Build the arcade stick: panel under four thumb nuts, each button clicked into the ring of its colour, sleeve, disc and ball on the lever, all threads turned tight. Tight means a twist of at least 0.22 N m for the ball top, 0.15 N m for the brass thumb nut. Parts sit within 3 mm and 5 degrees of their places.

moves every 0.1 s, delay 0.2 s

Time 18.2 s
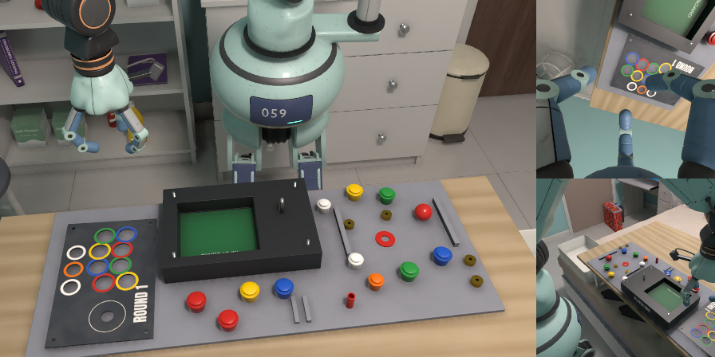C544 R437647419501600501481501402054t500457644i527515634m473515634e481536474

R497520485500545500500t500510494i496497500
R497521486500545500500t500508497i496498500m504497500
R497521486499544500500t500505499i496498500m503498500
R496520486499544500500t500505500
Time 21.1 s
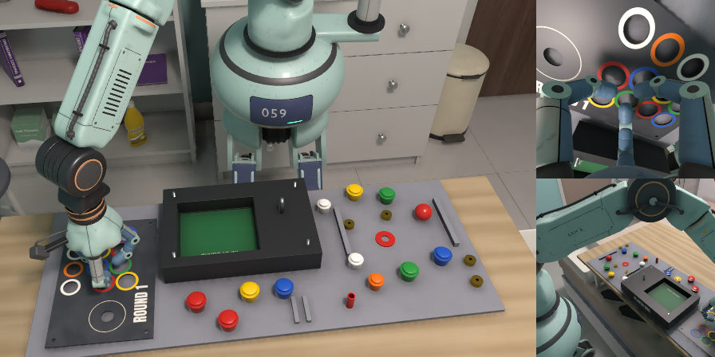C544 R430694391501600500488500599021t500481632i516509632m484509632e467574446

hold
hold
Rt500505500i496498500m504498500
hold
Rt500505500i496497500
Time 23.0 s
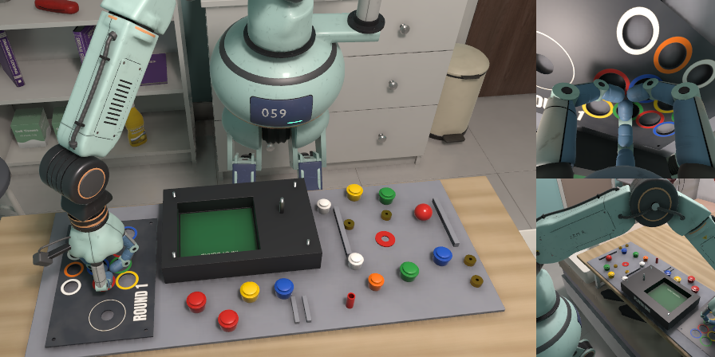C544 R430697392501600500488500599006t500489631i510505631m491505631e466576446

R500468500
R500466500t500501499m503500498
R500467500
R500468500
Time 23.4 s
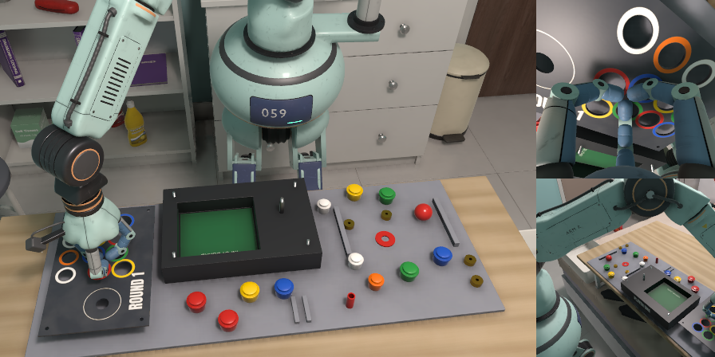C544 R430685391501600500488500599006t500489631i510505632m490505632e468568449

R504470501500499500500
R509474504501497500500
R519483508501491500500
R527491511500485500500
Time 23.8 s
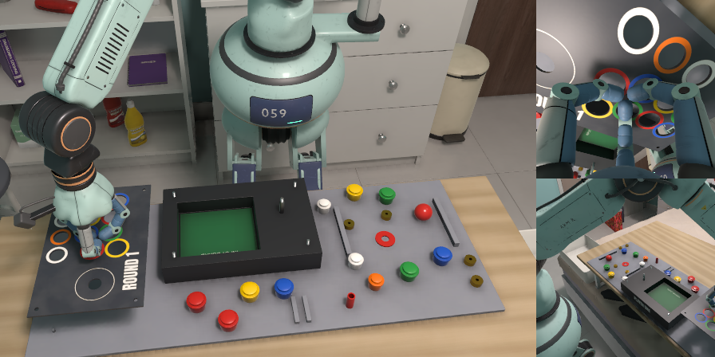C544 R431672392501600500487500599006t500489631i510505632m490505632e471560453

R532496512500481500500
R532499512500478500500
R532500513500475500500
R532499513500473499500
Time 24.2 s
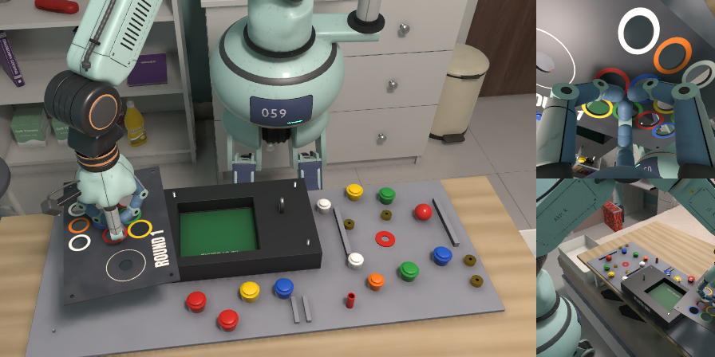C544 R443669397500600500464500593006t500489632i510505632m490505632e479552456

R532499513500472499500
R532499513500471500500
R532499512500471500500
R532499512500471499500
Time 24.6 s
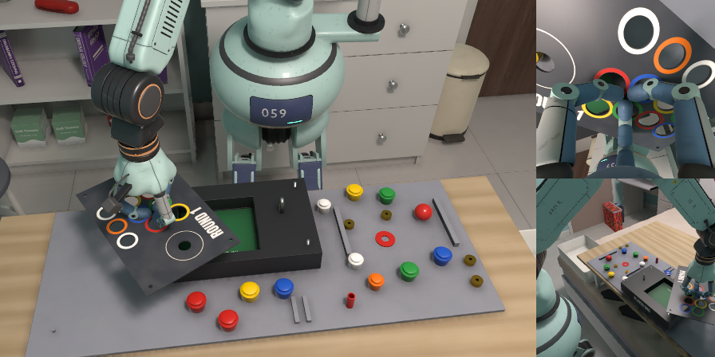C544 R456669402500600500430500571006t500489632i510505632m490505632e486546459

R532500513500471499500
R532500513500471500500
R532499513500473500500
R530499512500475500500
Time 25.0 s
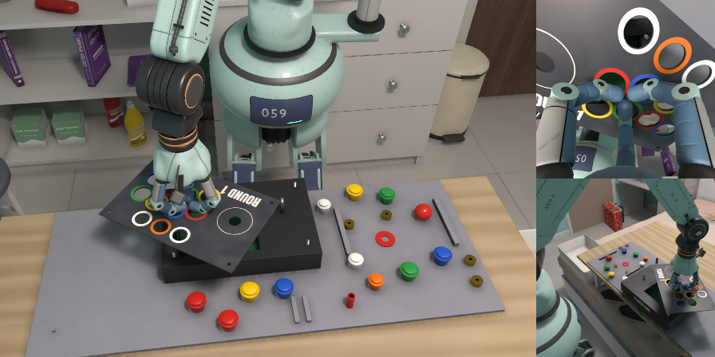C544 R470669408500600500406500535006t500489632i510505632m490505632e492541462

R526501511500478499500
R521502509501481499500
R514504505500486500500
R508506503500492500500
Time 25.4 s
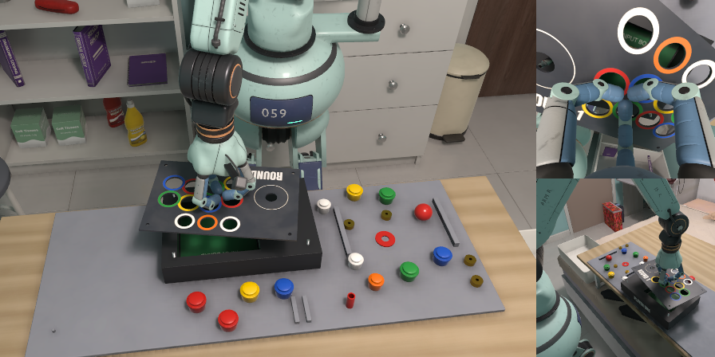C544 R481669412500600500400500503006t500489632i510505632m490505632e497539464

R503504501500496499500
R501501501
hold
hold
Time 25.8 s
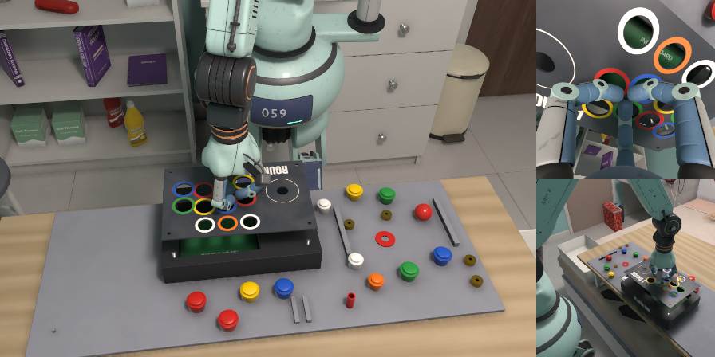C544 R486671414501600500401500488006t500489632i510505632m490505632e498539464

R500505500
R500510500500499500500
R500513501
R500512501
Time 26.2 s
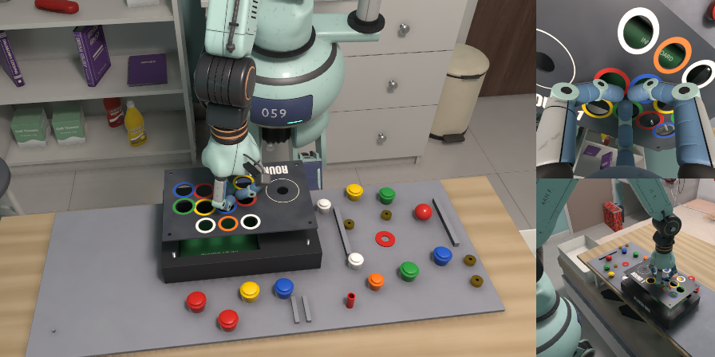C544 R486673414501600500401501488006t500489632i510505632m490505632e498540463

R500512500
R500512500
R500512500
R500510500
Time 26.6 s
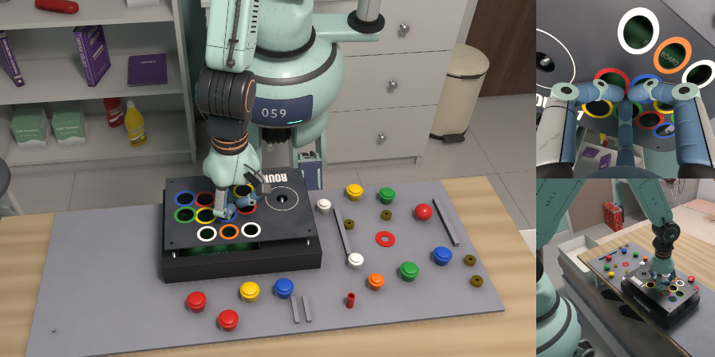C544 R486679414501600500401501487006t500489632i510505632m490505632e497543459

R500506500
hold
hold
hold
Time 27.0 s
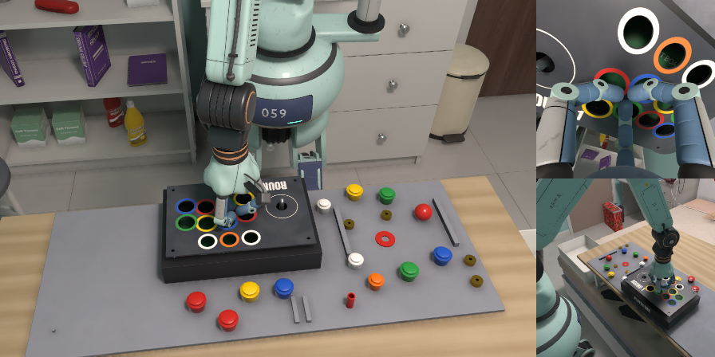C544 R486682414501600500401501487006t500489632i510505632m490505632e497545457

R500501501
R500503501
R500504501
R501505500
R501505500
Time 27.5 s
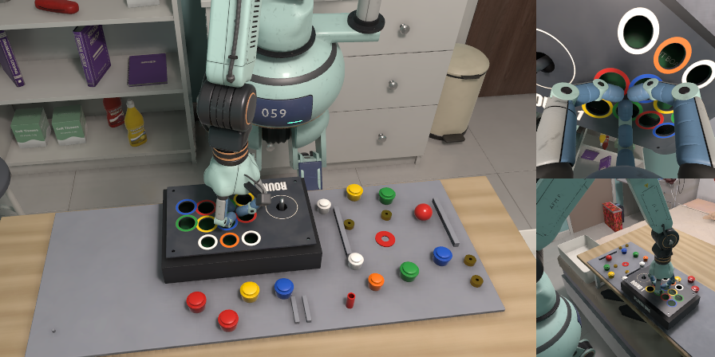C544 R486683414501600500401501487006t500489632i510505632m490505632e497546456

R500504500
hold
hold
hold
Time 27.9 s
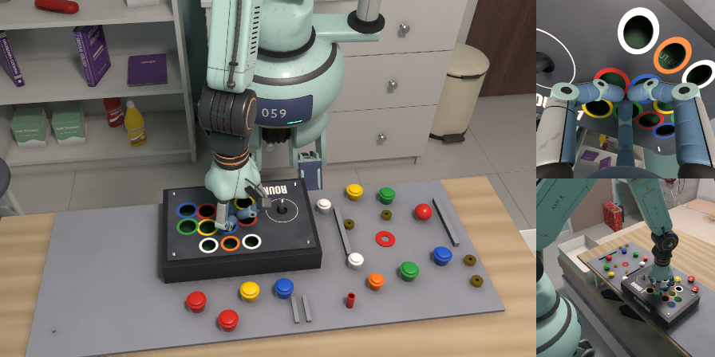C544 R486686414501600500401500487006t500489632i510505632m490505632e496547455

R500500500t500500499i498500499m502500499
Rt500500499i499500500m501500500
Rt500498500i502501500m498501500
Rt500496500i504502500m496502500
Rt500495501i505503500m495503500
Rt500496500i504502500m496502500
hold
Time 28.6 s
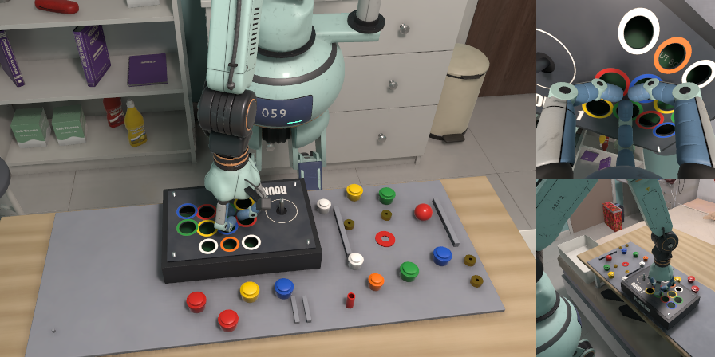C544 R486686414501600500401501487011t500486631i512507632m488507632e496547455

Rt500499500
R500497500t500499501m499501501
R500490500i501501501
R500481500
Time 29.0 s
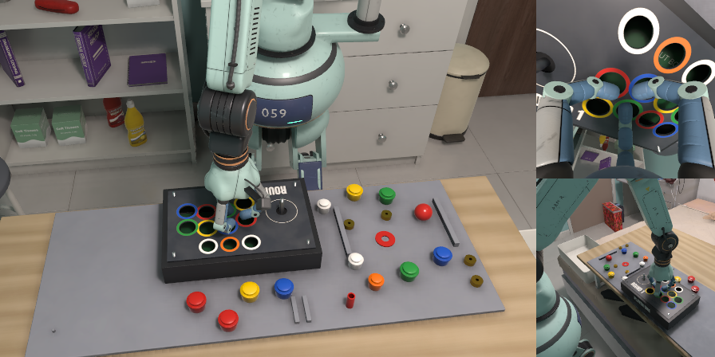C544 R486685414501600500401501487018t500483632i515508632m485508632e496547455

R500473500
R500471501
R500473500
R500481500
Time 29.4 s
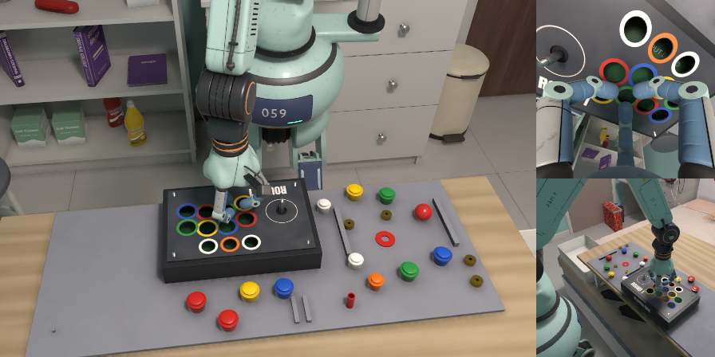C544 R486675414501600500401501487020t500482633i515509633m485509633e498541462

hold
hold
hold
R500497500
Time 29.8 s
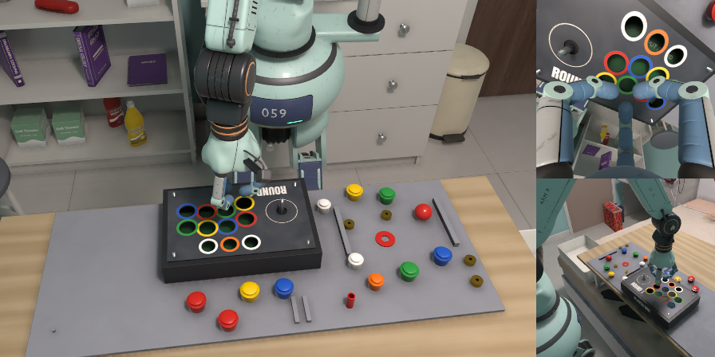C544 R486670414501600500401501487020t500482633i515509633m485509633e498538465

R500495500
hold
hold
hold
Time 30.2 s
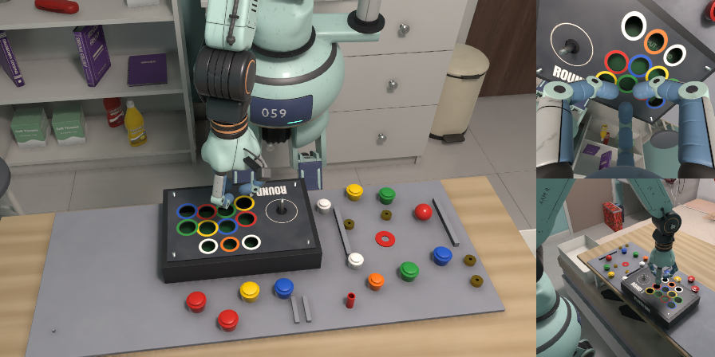C544 R486669414501600500401501487020t500482633i515509633m485509633e499538466

Rt500497502i502501502m498501502
Rt500484511i514508511m486508511
Rt500462517i534520517m466520517
Rt500447512i548528512m452528512
Rt500456504i543525503m457525503
Rt500470497i526515497
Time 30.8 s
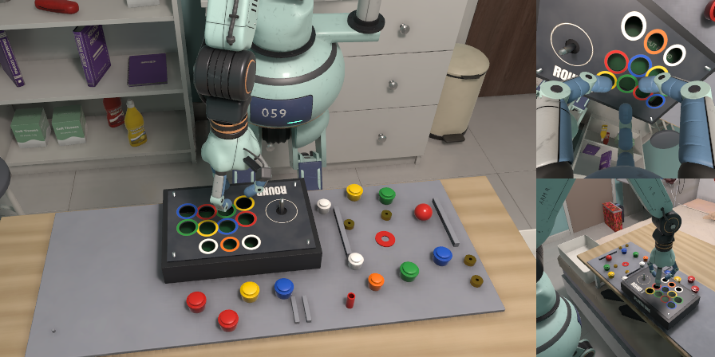C544 R486669414501600500401501487068t500457647i536521648m464521647e499538466

hold
hold
hold
R500497500t500513500i490494500m510494500
